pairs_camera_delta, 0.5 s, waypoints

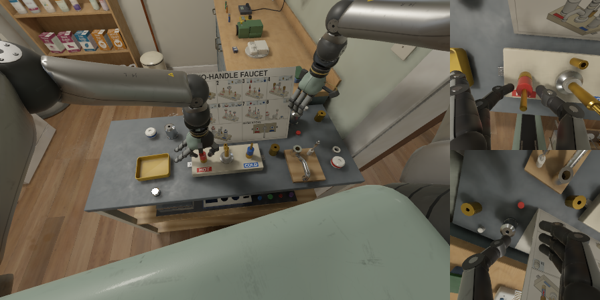R 312 -180 712, 0 53 85, -78 53 -33, 47, tips 0 -33 145, 23 32 147, 0 32 146, -23 32 146. L -87 16 682, -3 51 86, 99 -7 8, 36, tips 0 28 145, 23 -99 132, 0 -26 146, -23 -99 132. Base. Head -16 58. Camera 670, 0 -53 -85

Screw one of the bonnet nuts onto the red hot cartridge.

R: position x=+44 y=-3 z=+29 rotation rx=-0.5 ry=-22.0 rz=-34.5 thumb thumb_x=+0 thumb_y=+0 thumb_z=+0 index index_x=+0 index_y=+0 index_z=+0 middle middle_x=+0 middle_y=+0 middle_z=+0 ring ring_x=+0 ring_y=+0 ring_z=+0 | L: position x=-14 y=-51 z=-54 rotation rx=-0.5 ry=-0.3 rz=-0.2 grip=+1 thumb thumb_x=+0 thumb_y=+1 thumb_z=+0 index index_x=+0 index_y=-4 index_z=-4 middle middle_x=+0 middle_y=+0 middle_z=+0 ring ring_x=+0 ring_y=-4 ring_z=-4 | base forward=+0 left=+0 turn_left=+0.0 | head pan=+0.1 tilt=-0.1
